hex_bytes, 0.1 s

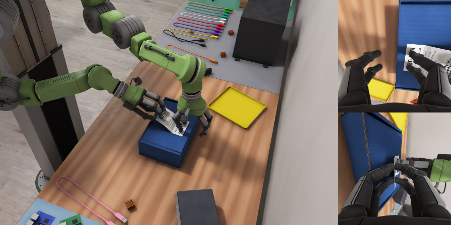R -9 773 742, 85 50 -18, 47 -87 -16, 0, tips 18 -5 145, 18 5 146, -18 5 146, -18 -5 146. L 106 792 693, 10 99 -3, -92 11 37, 60, tips 18 38 146, 18 -38 147, -18 -38 146, -18 37 147. Base. Camera 891, 2 72 69, 100 -3 0

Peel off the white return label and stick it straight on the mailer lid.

8058007FC800800800FFD8008008008008008008008008008008008007F2816841800800800873800800800800800800800800800800800800800800800
